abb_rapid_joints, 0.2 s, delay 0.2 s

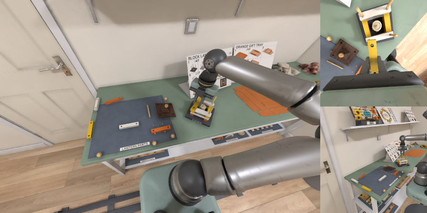R joints 102 54 119 121 -45 91 79, 337 -143 181, 0 1 -100, -77 -64 -1, 21. Torso joints 379. Base. Camera 8 133 588, 64 -15 -75, -22 -98 0
MoveAbsJ [102.4,53.6,118.7,121.3,-44.8,91.0,79.3], vmax, fine, tool0;
g_MoveTo 20.9;
Set_torso [379.4];
Set_base [0.0,0.0,0.0];

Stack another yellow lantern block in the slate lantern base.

MoveAbsJ [103.3,58.9,112.5,110.3,-53.1,97.2,57.9], vmax, fine, tool0;
g_MoveTo 0.0;
Set_torso [380.3];
